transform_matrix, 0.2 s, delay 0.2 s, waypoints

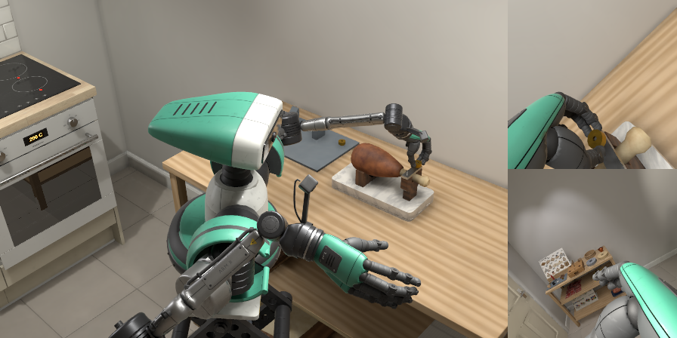R 346 -399 534, 88 28 -37, 34 -94 8, 96, tips 15 -12 123, 21 106 124, 4 106 125, -13 107 122, -28 104 102. L 520 486 153, 0 1 -100, -76 -65 0, 18, tips 15 -31 124, 25 -64 125, 7 -64 124, -9 -40 61, -21 -40 56. Base. Camera 213 -1267 1325, -9 82 -56, 100 7 -6
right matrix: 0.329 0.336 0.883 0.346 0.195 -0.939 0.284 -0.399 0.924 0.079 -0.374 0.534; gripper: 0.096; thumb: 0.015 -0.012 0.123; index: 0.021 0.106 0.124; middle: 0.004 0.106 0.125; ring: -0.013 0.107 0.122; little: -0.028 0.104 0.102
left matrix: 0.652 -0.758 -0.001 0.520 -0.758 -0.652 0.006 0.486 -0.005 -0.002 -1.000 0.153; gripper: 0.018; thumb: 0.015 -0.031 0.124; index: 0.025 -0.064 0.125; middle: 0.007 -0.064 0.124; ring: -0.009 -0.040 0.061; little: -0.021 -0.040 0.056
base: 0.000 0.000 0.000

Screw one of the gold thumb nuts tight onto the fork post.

right matrix: 0.329 0.335 0.883 0.347 0.195 -0.939 0.283 -0.399 0.924 0.079 -0.375 0.534
left matrix: -0.122 -0.992 -0.001 0.521 -0.992 0.122 0.005 0.486 -0.005 0.001 -1.000 0.154; gripper: 0.003; thumb: 0.017 -0.049 0.118; index: 0.022 -0.054 0.122; middle: 0.006 -0.056 0.122; ring: -0.009 -0.041 0.058; little: -0.021 -0.041 0.052
